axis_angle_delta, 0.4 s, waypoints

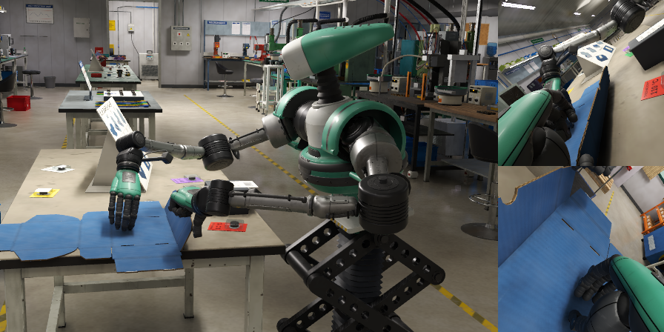R 616 -20 17, 14 0 -99, 3 100 1, 19, tips 15 33 123, 20 65 123, 4 69 125, -12 71 122, -28 73 109. L 485 140 62, 13 -52 -85, -22 82 -53, 29, tips 16 -16 107, 16 -77 107, 6 -44 74, -10 -40 66, -22 -39 60. Base. Camera 706 1524 494, -25 -95 -20, -97 25 3

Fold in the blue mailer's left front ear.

right position: 0.0 -0.5 -2.2; rotation: -0.84 0.53 0.09 1.7; gripper: 2.9; thumb: 0.0 -0.8 0.2; index: 0.1 0.4 0.2; middle: 0.0 0.1 0.0; ring: 0.0 0.0 0.0; little: 0.0 0.0 0.0
left position: 5.6 -2.1 0.9; rotation: -0.21 -0.06 -0.98 7.2; gripper: 2.8; thumb: 0.0 0.0 0.0; index: 0.0 0.0 0.0; middle: 0.0 0.0 0.0; ring: 0.0 0.0 -0.1; little: 0.0 0.0 0.0
base: 0.0 0.0 0.0
